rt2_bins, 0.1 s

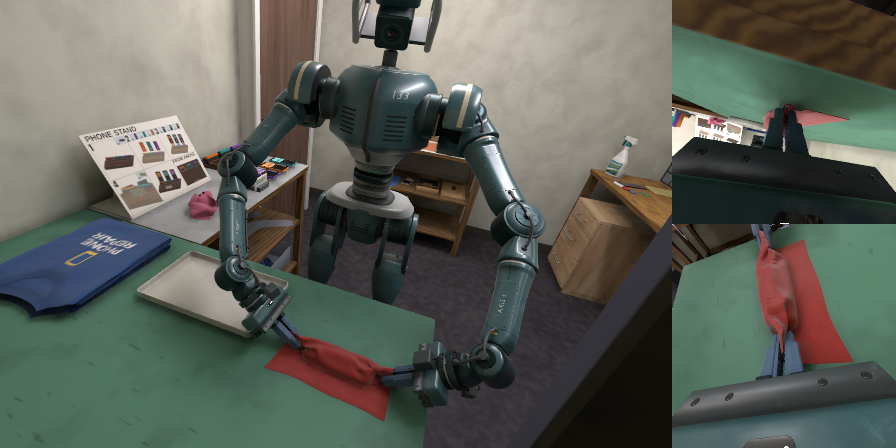R 520 -2 820, 0 77 -64, 100 -3 -3, 5. L 521 214 819, 0 -77 -64, 100 2 -4, 5. Base. Camera 979 195 1417, -83 -25 -49, -35 93 11

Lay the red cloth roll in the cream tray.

0 130 128 130 123 154 106 243 130 129 130 134 154 150 243 128 128 128
